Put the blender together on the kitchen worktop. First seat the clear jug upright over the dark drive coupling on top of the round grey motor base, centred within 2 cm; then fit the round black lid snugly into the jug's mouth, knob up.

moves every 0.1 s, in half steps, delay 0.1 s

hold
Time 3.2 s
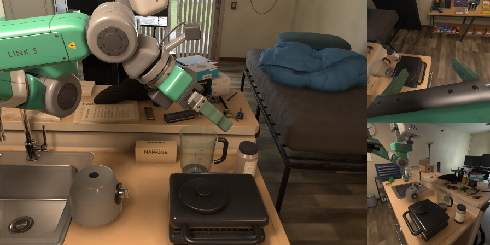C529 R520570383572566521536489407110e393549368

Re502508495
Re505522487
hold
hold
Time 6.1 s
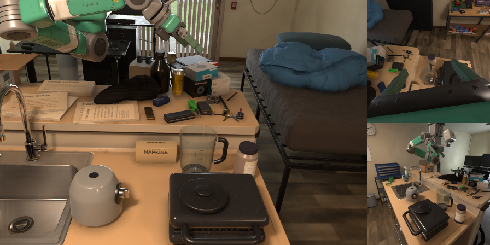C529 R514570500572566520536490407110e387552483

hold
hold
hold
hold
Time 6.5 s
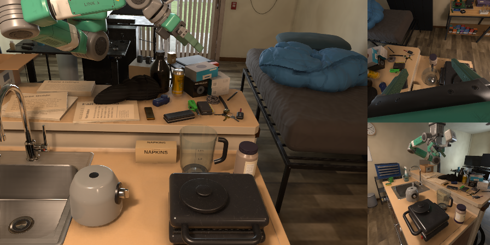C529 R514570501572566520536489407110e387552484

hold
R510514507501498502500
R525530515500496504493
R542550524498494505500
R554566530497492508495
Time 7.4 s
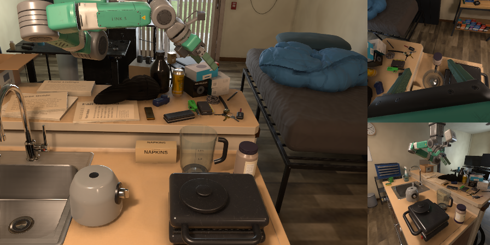C529 R530591511563573528548492413092e411555479

R563588537496470511500
R557586533496466511496e600554493
R550578527495464509500e592554499
R542570524494462507497e586556504
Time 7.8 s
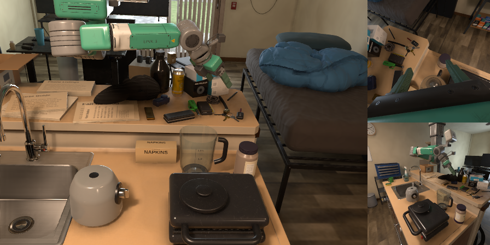C529 R543609518549578539568494427083e432567476

R536562521494462507500e577554508
R530556517495462504497e570546514
R525550511495462504500
R521544508495462504500
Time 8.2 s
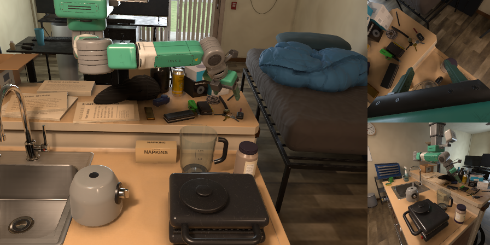C529 R550622522533581548586495449077e447577479

R519538507495462504500
R515536504495462503496
R512534503495462503500
R509532500495462503500
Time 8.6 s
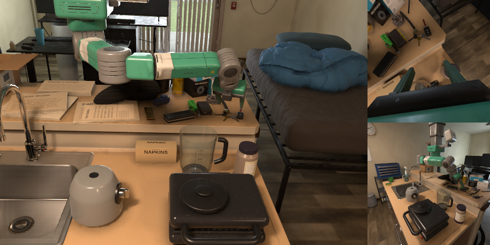C529 R553629523519583552596497471073e456583483

R508528498495462503500e550512532
R505524497496460500497e546506532
R503522496496462500500
R502524495496462502500
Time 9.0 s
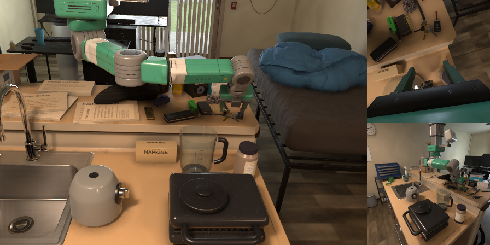C529 R555636523501585552600497503070e469586491

R501520493496462502500
R499518494496460500500
R498516492496460500500
R498514490496460500497
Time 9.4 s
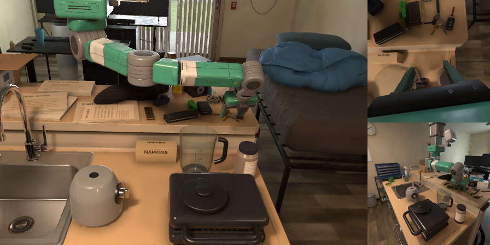C529 R555640521486586548595498531070e478588498

R495514489496460500500
R494514487497460499500
R494512487497460499500
R494510487497462499500
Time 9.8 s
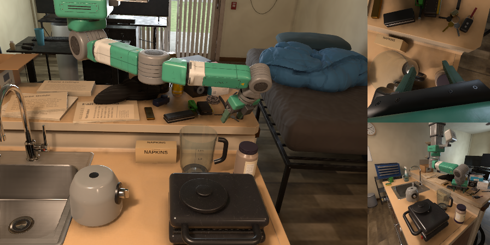C529 R554643519475587542584498554067e483589504

R493508485496462500500
R492508484497460499500
R492506484497460499500
R492508484497460499500e516494521
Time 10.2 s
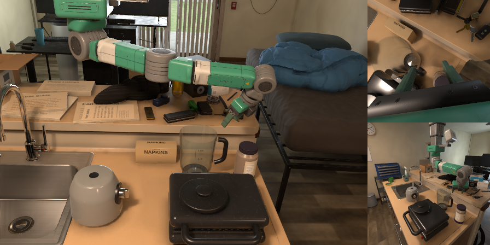C529 R553644516465588532566499575067e488589510

R492506484497462499500e511492519
R490504483498462501500e509494514
R489502481498460501500
R489502481499460498500
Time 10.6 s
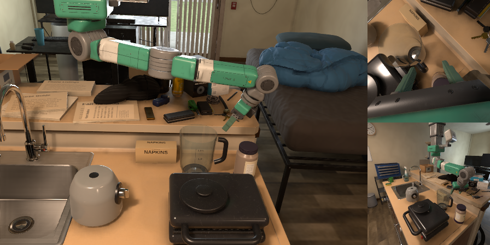C529 R551646513458589520542499591067e490588514

R489502481499460498500
R489502481499462498500
R492500484500466500500
R492500484500470500500
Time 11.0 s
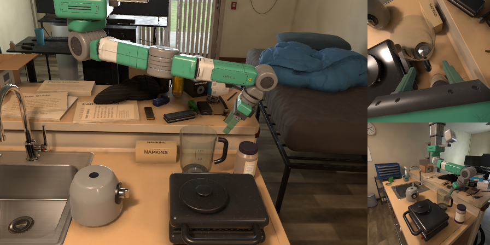C529 R549646509455589507514500599067e489587512

R495500489498478501500
R495500494497488499500
hold
R499500498500498500500
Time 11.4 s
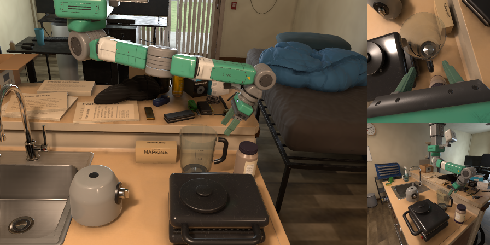C529 R547646506455589498497500600067e487586510

hold
R500500500
hold
hold
R497518499500500500496
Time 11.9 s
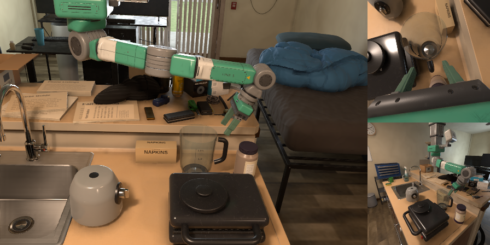C529 R547646506455589498497500600067e488586510

R493538499500500500492
R488560499e493524490
R488574499500500500497e492528493
R487568500
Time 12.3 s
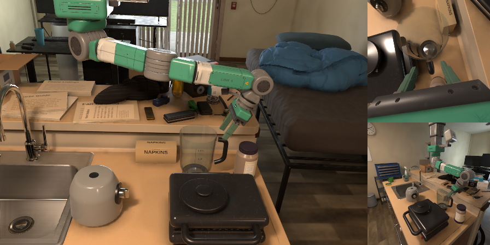C529 R546655506455589498497500600056e487591509

R487554500502500499497
R488540497
R488532499500500500497
R489524501
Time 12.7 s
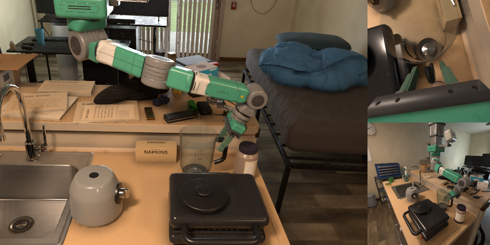C529 R543666506455589499497500600050e485596507

R491518500
R495512498
hold
hold
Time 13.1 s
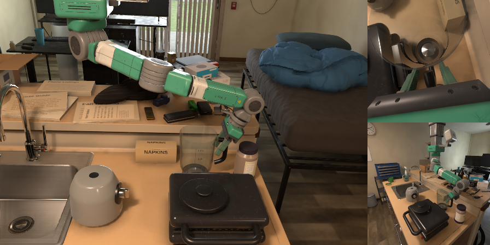C529 R541670506454589499497500600050e484597506

R501500502499500498460
R501500502499500498460
R500498500500500500462
hold
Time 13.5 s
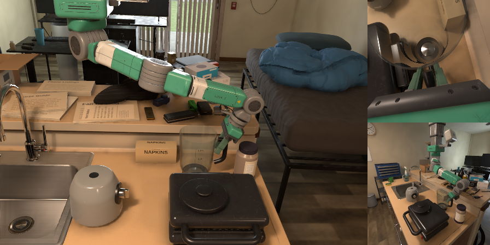C529 R542670506455589498497500600018e483597506

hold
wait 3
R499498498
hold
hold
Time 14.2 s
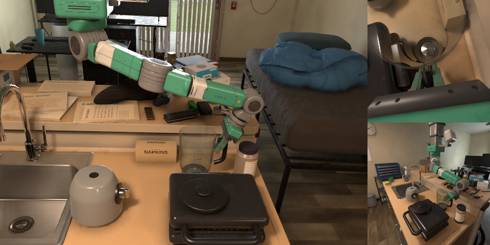C529 R541670506455589499497500600018e483597505

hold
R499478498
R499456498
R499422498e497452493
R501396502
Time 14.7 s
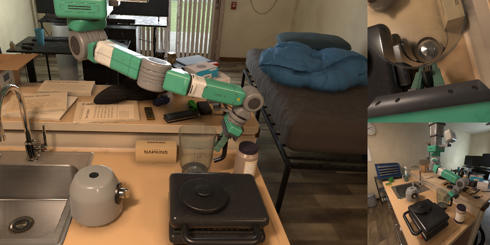C529 R541664505456590498497500600018e482592504

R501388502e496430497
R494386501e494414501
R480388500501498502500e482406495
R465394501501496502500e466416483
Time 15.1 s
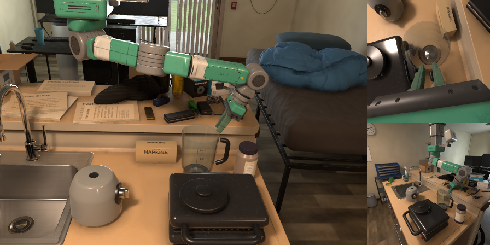C529 R541641506455589498496500600003e480575503

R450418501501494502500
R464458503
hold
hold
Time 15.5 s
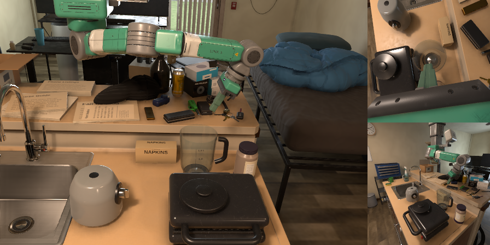C529 R533627506455589497493500600000e474566498

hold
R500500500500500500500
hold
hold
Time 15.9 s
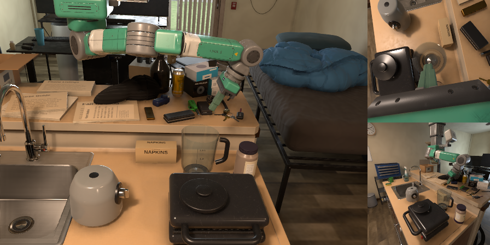C529 R533627506455589497493500600000e474566499

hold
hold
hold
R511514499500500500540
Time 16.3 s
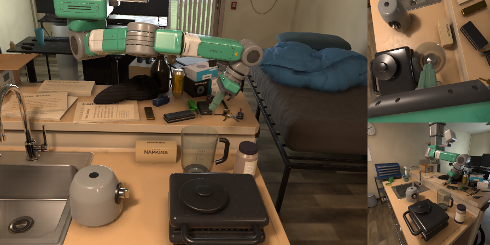C529 R533627506455589497493500600000e474567499

R524530500500500500540
R541552498500502500540
R553568500500502500538
R553568500
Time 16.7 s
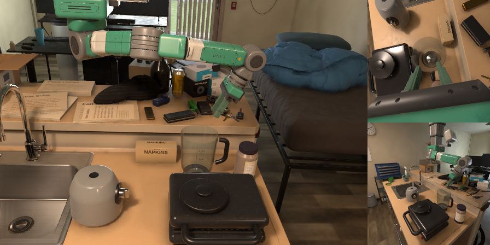C529 R538633506455589498494500600046e478572502

R546558499
R532542498499502498500
R520524500
R510512498
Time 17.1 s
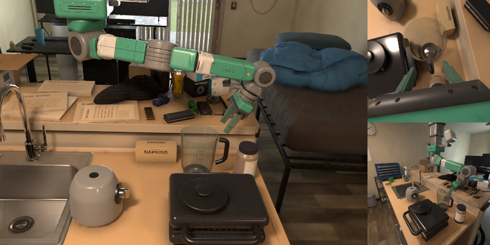C529 R547645506454589498495499600066e488582511

hold
hold
hold
hold
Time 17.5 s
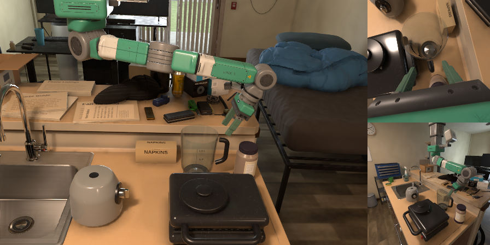C529 R548646505455589498495500600066e489584513

hold
R501500502
hold
R501502502
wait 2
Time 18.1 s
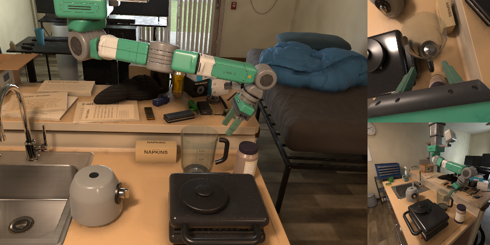C529 R548646506455589498495500600066e489584513

hold
R497516499500500500497
R493536499500500500494e500508496
R488558499
R487570500500502500496
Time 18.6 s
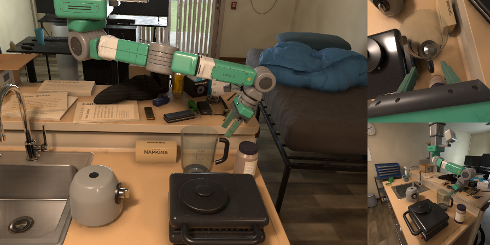C529 R548650506455589498495500600060e489585512

R487566500
R487552500500500500497
R488538499
R488532499
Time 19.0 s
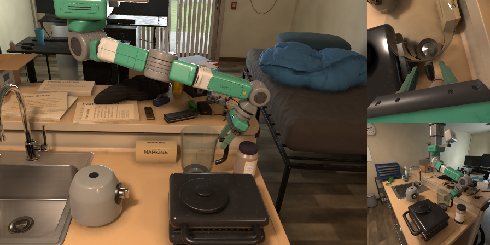C529 R545664505455589498496500600053e487592509

R491524500
R491518500
R493512499
R497504499500500500497
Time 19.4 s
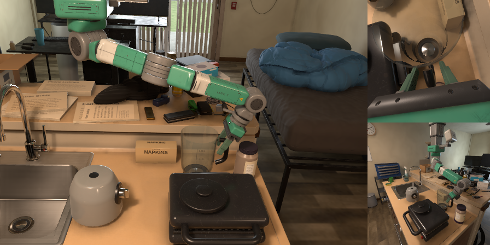C529 R543668505455589498496500600053e486593508

hold
R500498500500500500460
R500500500500500500460
R500500500500500500471
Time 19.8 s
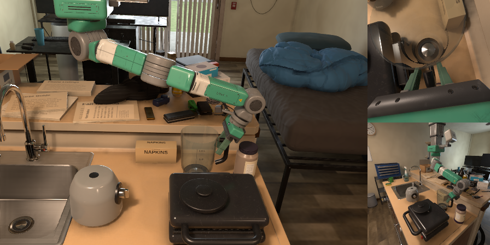C529 R543669505455589498496500600029e486594508

hold
hold
hold
R499486498
R499470498
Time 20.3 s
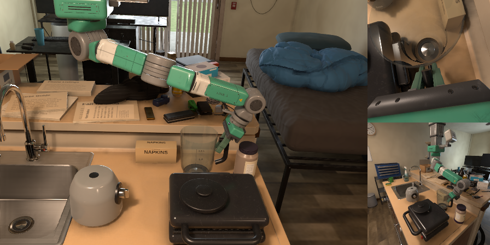C529 R543668506455589498496500600018e485593507

R499464498
R501466502e504478505
R501478502
hold
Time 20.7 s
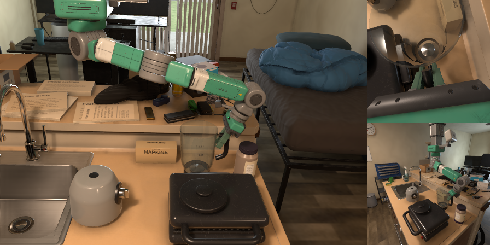C529 R543663505456590498496500600018e484589506

hold
hold
R499494498498500505500
hold
R500496500500500504500
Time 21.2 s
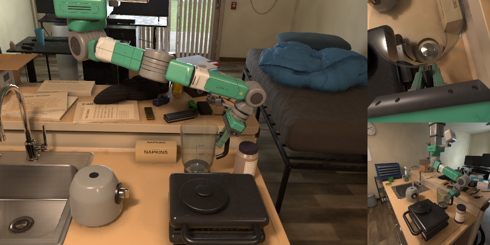C529 R543663505456590498496500600018e485589506

hold
R500496500500500504500
hold
hold
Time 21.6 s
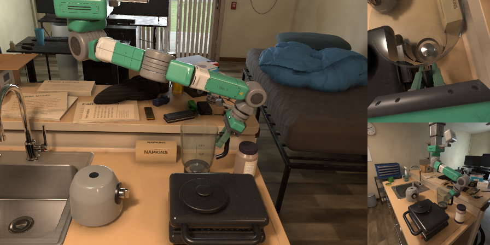C529 R543663505455589498496500600018e485589507

R500476500
R500454500
R502426499
R500406500
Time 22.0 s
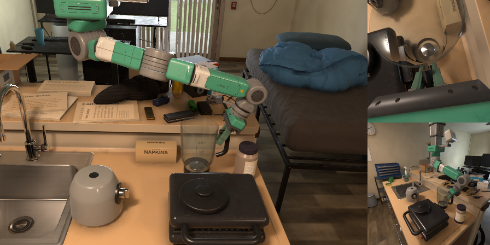C529 R543659505455589498496500600018e485587506

R496392500e487438491
R487388500e480432490
R470392501500496504500e464430479
R448406502500492504500e448436469
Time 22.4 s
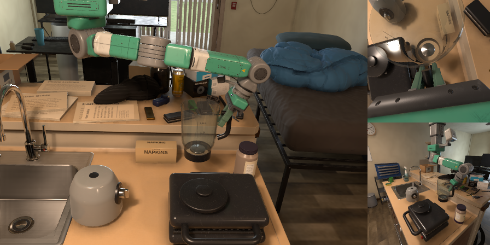C529 R541635505455589498496500600018e480572503

R423422501500490504500e426436455
R405446500500488504500e415446449
R394470499501486506500e406454449
R390486496501484506500e406460453
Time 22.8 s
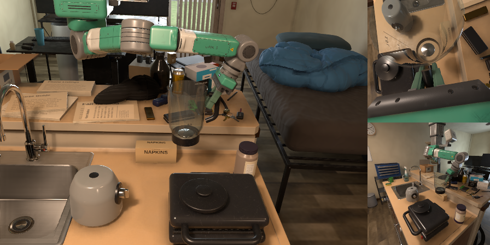C529 R527623506456590494489501599018e468562495

R388494488501482506500e405468458
R391496478501478506500e404472463
R392498467501472506500e399476468
R395498459501470506500e397480473
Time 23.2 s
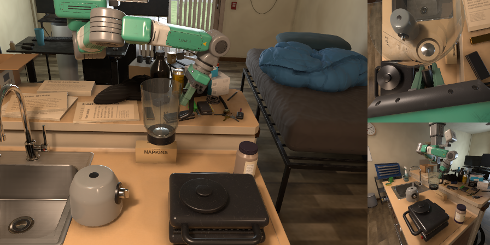C529 R504621503457589489475500597018e447555485

R398498452501468506500e395484478
R400498447500468504500e391484484
R402498442500466504500e385488490
R403498439501464506500e384492497
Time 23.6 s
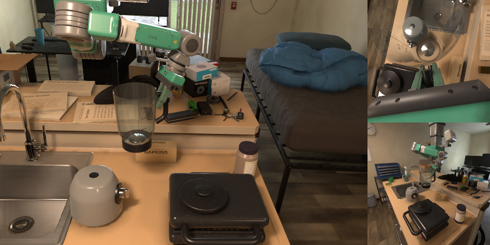C529 R480622492462590477450501587018e418551480

R407498437499464507500e381492505
R411498436498466505500e382498513
R415498436498466505500e383502519
R424500441500468504500e393502526
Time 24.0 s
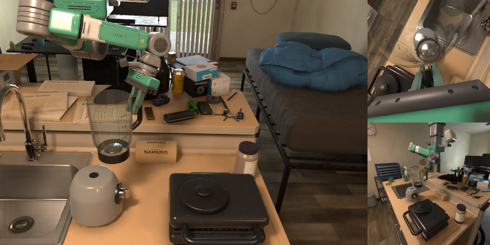C529 R461622479469589468428500570018e393552483

R440510453500476504500e422508521
R458520467498484505500e447512514
R478522481497490504500e473512504
R492518493e490506498
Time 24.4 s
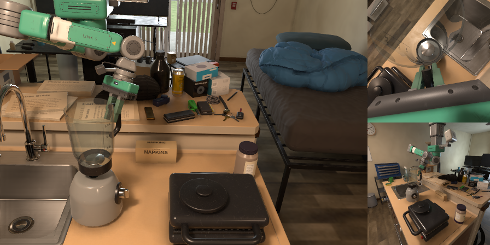C529 R449626471474589463417499556018e380555486

R498508496e503500496
Re506494499
R502496499
hold
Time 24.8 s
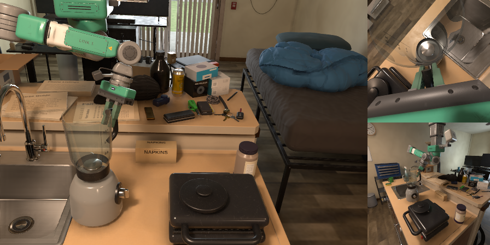C529 R449628470474589463417499556018e380556486

hold
R501504497495500503500
R500512496
R500514496
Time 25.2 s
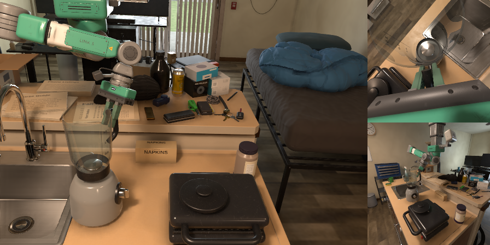C529 R449629470474589462417500556018e380556485

R500510496498500501500
R503504496
hold
R500498500
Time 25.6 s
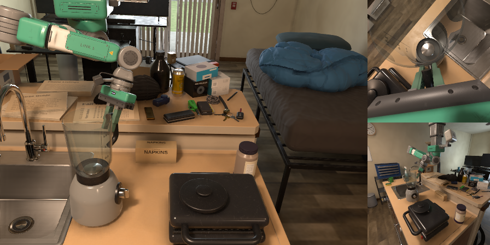C529 R449631469474589462417500556018e381557485

hold
hold
R500502500502500499532
hold
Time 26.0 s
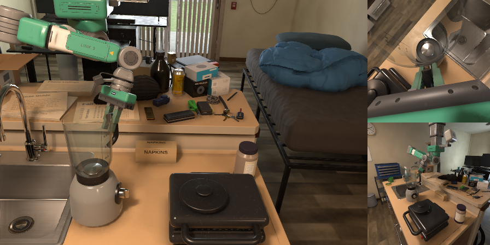C529 R449631469474589462417500556018e380557485

hold
hold
hold
hold
R505498506
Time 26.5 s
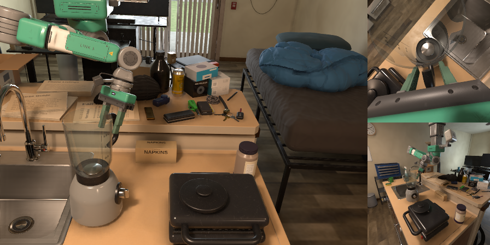C529 R449632469475589463417500556050e380558485

R515492522
R531486543500500500504
R546482565e558480486
R561488573498500501508
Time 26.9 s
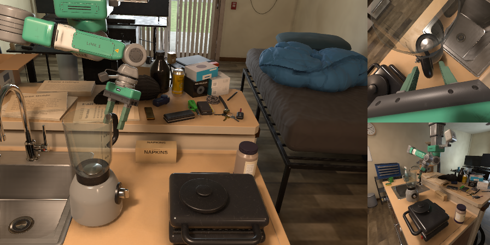C529 R455629477475589462417500556054e387556483

R575506567495500503500
R587526545494500505506
R596544522492498506500
R597552499490494507506e632530489
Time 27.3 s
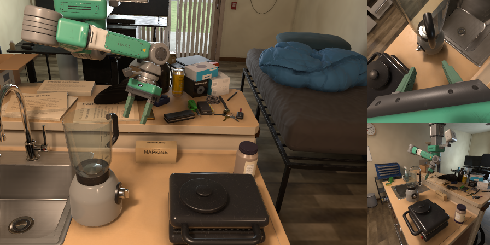C529 R470632487472587459417500556065e406556479

R597554486488488508500e618532498
R597550471489484505504e602532506
R598548459491478504500
R596540445490474502500
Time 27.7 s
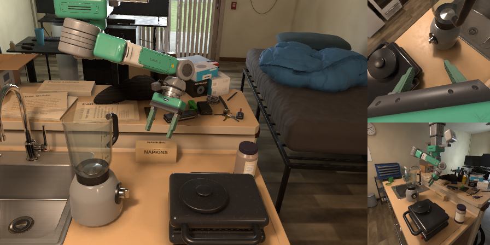C529 R490643483472582450413499549075e431563478

R593536435490470502500
R588530424492466502504
R585526417494462501500e524518504
R577520414493462499500e514512502
